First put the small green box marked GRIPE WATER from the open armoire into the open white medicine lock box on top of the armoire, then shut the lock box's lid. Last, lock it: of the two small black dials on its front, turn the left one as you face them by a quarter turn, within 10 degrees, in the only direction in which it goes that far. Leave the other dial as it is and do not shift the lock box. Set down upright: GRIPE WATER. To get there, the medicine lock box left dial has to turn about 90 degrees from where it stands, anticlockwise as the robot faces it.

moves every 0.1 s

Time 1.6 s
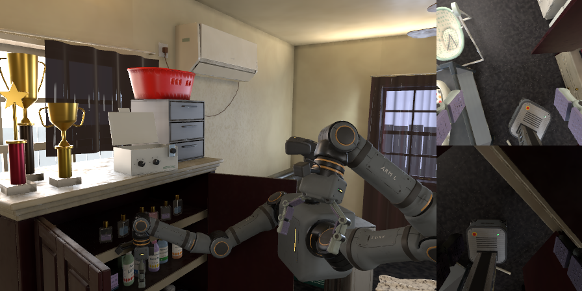C506 R428667559500600500481500598106e504636574 L544567409466590473435498576106e625570423

R501499501 L501499502
R500500502501500502500
R498502504502501504500
R496504507505503509500
R493506511507504514496
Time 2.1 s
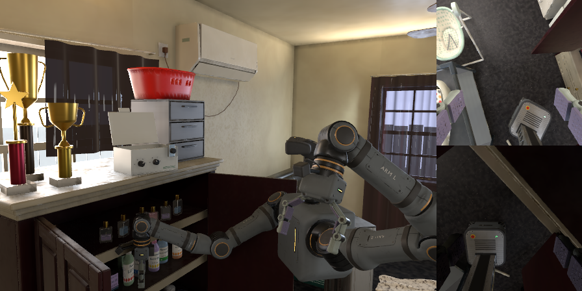C506 R428667559498600501481498598106e505638574 L544567409466590473435498576106e625569423

R493508515510506518500
R492508518511507520500
R493506520512508521500
R494504521512509521496
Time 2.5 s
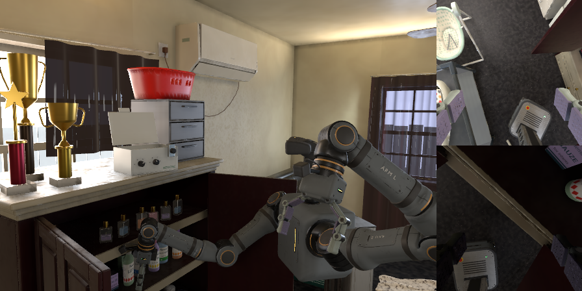C506 R425670563481597511488486598102e511646573 L544567409466590473435498576106e625569423

R496502523512509522500
R497501524512509522500
R497499525511510522500
R498497526511510522496
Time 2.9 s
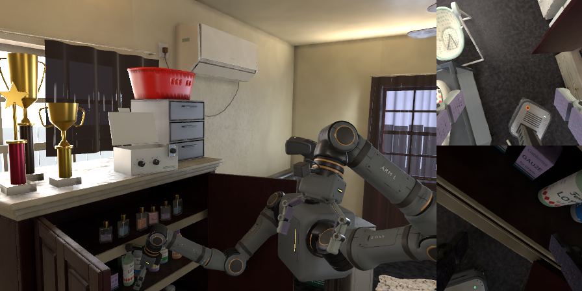C506 R423671571459587527504472596098e519654572 L544567409466590473435498576106e625569423

R499495527510510522500
R500494527510510523500
R502493527509510523500
R503493526509509523497
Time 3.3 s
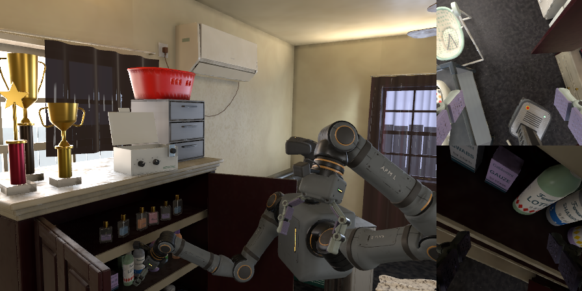C506 R422669578444573540521466592094e527661571 L544567409466590473435498576106e625569423

R504492525508509523500
R504491524507508522500
R504491521506507520500
R504493517505505516500
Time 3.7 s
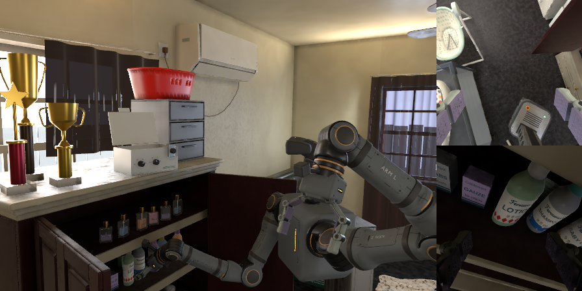C506 R423667585433555550537466587091e535666572 L544567409466590473435498576106e625569423

R503495512
R502497507502502506500
hold
hold
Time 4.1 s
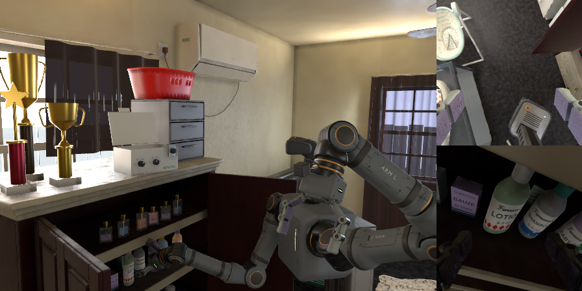C506 R423666588430548553542467585091e538667573 L544567409466590473435498576106e625569423

hold
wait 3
R502499502
R502499503
hold
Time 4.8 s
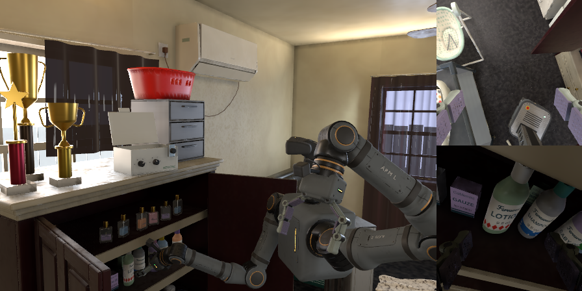C506 R424666588430547553543468584091e538667573 L544567409466590473435498576106e625569423

hold
hold
R501499502500500500493
R501498505501501503500
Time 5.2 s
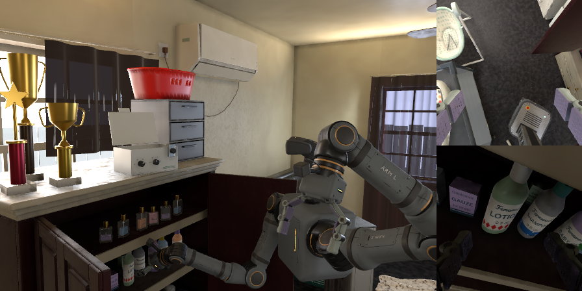C506 R424666588430547553542468584091e538667573 L544567409466590473435498576106e625569423

R502496508501502506478
R503494514503505512500
R504491519504506517479
R505489523505507522500
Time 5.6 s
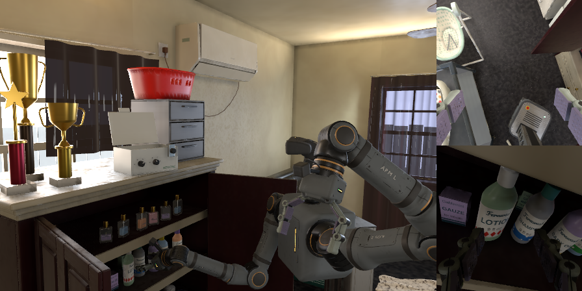C506 R424665591428540557548470582064e541669574 L544567409466590473436498576106e625569423

R505488524505507524483
R505487525505506526500
R505487524504505526500
R503488525504503527500
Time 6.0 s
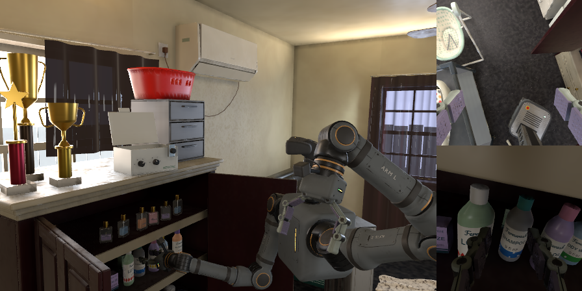C506 R425661599425515564562482577047e545671578 L544567409466590473435498576106e625569423

R500488526503502527500
R492489531503500526500
R483490535503499523500
R475493536502498517500
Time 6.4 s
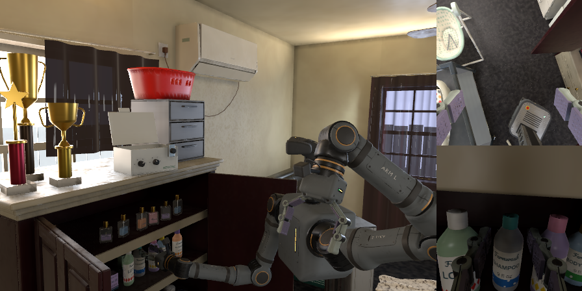C506 R423658608424493564565496576047e546672586 L544567409465590473436498576106e625569423

R471495534 L501499502
R475497528500499505500
R481498520
R489499512
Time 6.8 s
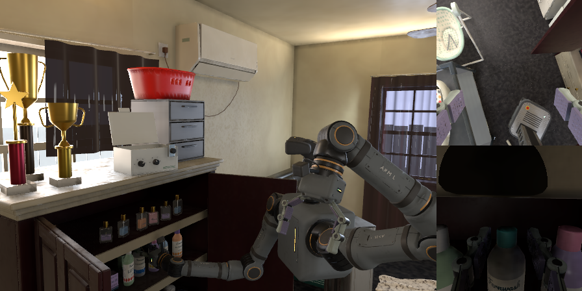C506 R415657616424488564564500577047e539669593 L544567409466590473436498576106e625569423

hold
hold
hold
hold
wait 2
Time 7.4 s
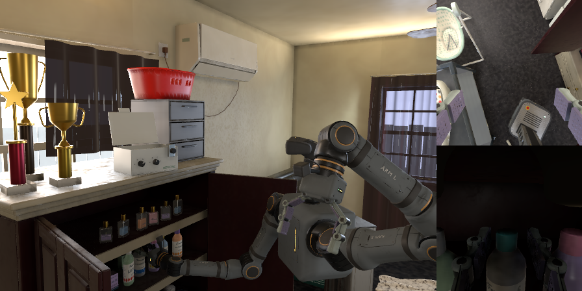C506 R414657617424488564564500577047e537668593 L544567409466590473436498576106e625569423

hold
R501499500
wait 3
R499500501
R497500502500500500473
R497500502
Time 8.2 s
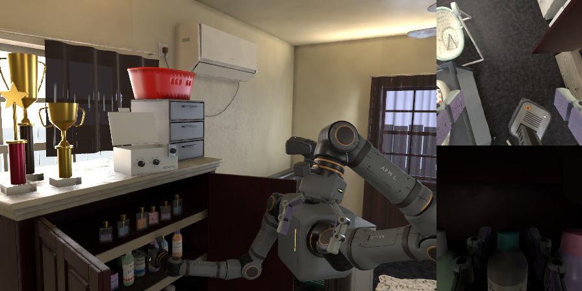C506 R413657616424488564564500577047e537668593 L544567409466590473435498576106e625569423

hold
hold
hold
hold
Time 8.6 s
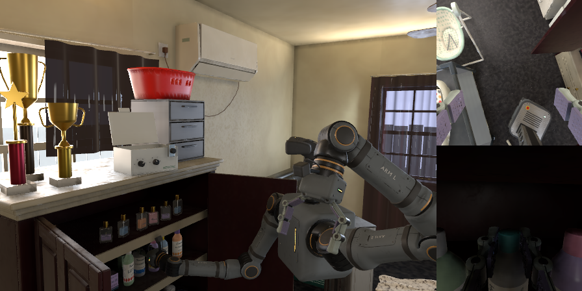C506 R412657617424488564564500577026e536668593 L544567409466590473435498576106e625569423

hold
R501498500500500500494
R503496499
R507494496
R513492491
R520492485
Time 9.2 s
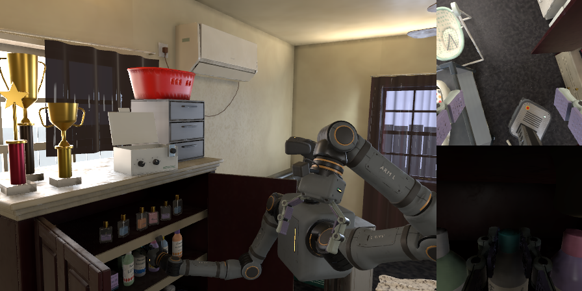C506 R414657616424489564564500577025e538668593 L544567409466590473435498576106e625569423

R527493479
R533494474500499501500
R536494469500497501500
R531494462500494501500
